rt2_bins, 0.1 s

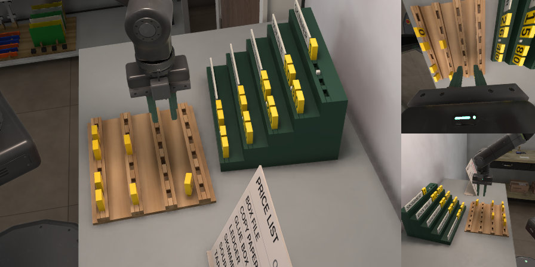R 391 -315 161, 0 1 -100, 90 -43 0, 26. Base. Camera 49 -1020 901, 36 60 -72, 82 -57 -6

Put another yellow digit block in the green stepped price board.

0 108 132 120 128 127 130 195 128 128 128
